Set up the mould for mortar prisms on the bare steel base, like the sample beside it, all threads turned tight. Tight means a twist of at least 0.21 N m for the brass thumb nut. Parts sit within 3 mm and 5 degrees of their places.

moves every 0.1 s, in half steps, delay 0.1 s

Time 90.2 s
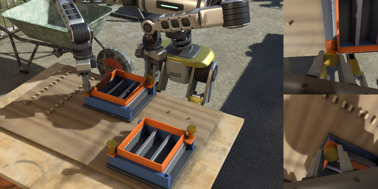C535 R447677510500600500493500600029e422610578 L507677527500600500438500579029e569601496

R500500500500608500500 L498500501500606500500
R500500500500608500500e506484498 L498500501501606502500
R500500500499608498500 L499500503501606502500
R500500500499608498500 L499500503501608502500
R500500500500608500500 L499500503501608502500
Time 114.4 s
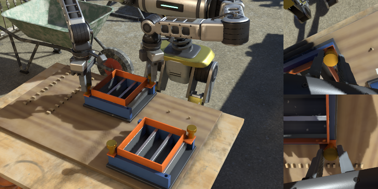C535 R447677510501600500463500407029e426600576 L507677527500600500529500404029e570613493

L501498502500526500500
R500498500498506501500
hold
hold
hold
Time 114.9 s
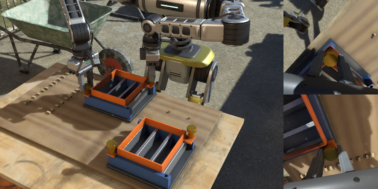C535 R447677510500600500439500421029e427599576 L507677527500600500502500400029e570613493

hold
hold
R498496501
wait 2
R498496501500502500519 L499498503500502500519
hold
L500500500500502500500
R500502500500500500500
R500492500 L499492498
R501476502 L500474500
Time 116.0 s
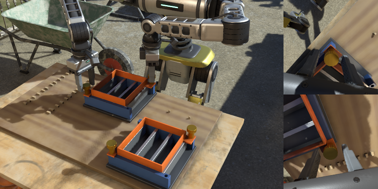C535 R446676510500600499439500421048e427599576 L507677527500600500501500400048e570613493

R500450504500500500504 L503450501500500500504
R498426507 L510426503
R492414520500500500521 L523414504500500500521
R485414540 L541414508e541454508
R478424555500500500526e487464562 L558422513500500500526e555458510
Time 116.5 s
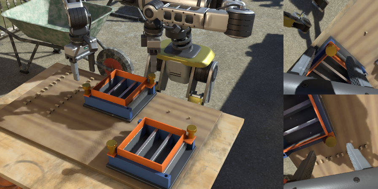C535 R446661512500600499439500421072e427592581 L509662528500600500501500400073e573606494

R475434565 L568434515e563468509
R477448560502500499512 L562448513502500499511
R483464545 L546464509
R490480525 L527480505
R495492510 L511492502499500498500
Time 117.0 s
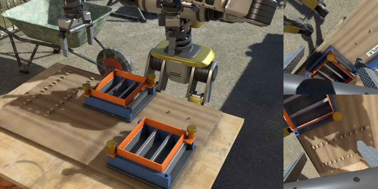C535 R440645527501600499439500421110e422586597 L525645531499600501501501400109e588599496

hold
hold
hold
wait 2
R499502498
hold
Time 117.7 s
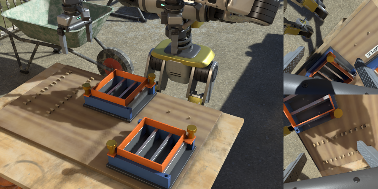C535 R440644528501600500439500421110e422586599 L526644531500600500501500400109e589598496

hold
hold
R503502497500494500496
R505506490500488500488
R508512482500480500500
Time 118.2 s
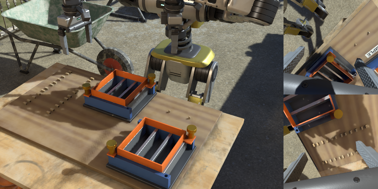C535 R440644528501600500441500419098e422586598 L526644531500600500501500400109e589598496

R510516475500472500490
R511516472500468500500
R511516472498466501491
R511518472498466501500
R510518471500466500490
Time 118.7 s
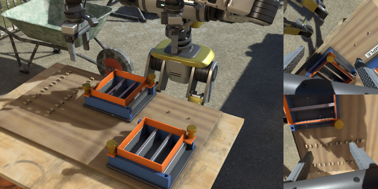C535 R442649521500600500465500406079e423588591 L526644531500600500501500400109e589598496

R512518470500466500500
R511518472500466500490
R511520472498466501500
R511524472498468501491
R509536478500474500500
